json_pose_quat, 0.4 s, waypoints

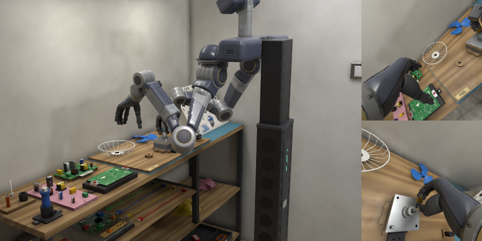R 468 17 912, 1 -1 -100, 94 -34 1, 14, tips 15 32 124, 24 61 125, 7 61 124, -10 43 56, -22 42 50. L 410 336 1041, 0 0 -100, -98 21 0, 96, tips 15 9 124, 21 -102 125, 4 -102 125, -12 -103 122, -28 -100 105. Base. Camera -680 1646 1476, 52 -82 -24, -84 -53 -2
{"right": {"position": [0.468, 0.017, 0.912], "rotation": [0.006, 0.819, 0.574, 0.000], "gripper": 0.014, "thumb": [0.015, 0.032, 0.124], "index": [0.024, 0.061, 0.125], "middle": [0.007, 0.061, 0.124], "ring": [-0.010, 0.043, 0.056], "little": [-0.022, 0.042, 0.050]}, "left": {"position": [0.410, 0.336, 1.041], "rotation": [0.000, -0.627, 0.779, 0.000], "gripper": 0.096, "thumb": [0.015, 0.009, 0.124], "index": [0.021, -0.102, 0.125], "middle": [0.004, -0.102, 0.125], "ring": [-0.012, -0.103, 0.122], "little": [-0.028, -0.100, 0.105]}, "base": [0.000, 0.000, 0.000]}

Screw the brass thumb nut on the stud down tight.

{"right": {"position": [0.468, 0.017, 0.911], "rotation": [0.002, 0.513, 0.858, -0.002], "gripper": 0.016, "thumb": [0.016, 0.032, 0.124], "index": [0.024, 0.063, 0.125], "middle": [0.006, 0.063, 0.124], "ring": [-0.010, 0.042, 0.056]}, "left": {"position": [0.410, 0.335, 1.041], "rotation": [0.001, -0.628, 0.778, 0.001], "gripper": 0.095, "thumb": [0.015, 0.008, 0.124], "index": [0.021, -0.103, 0.125], "little": [-0.028, -0.102, 0.104]}}
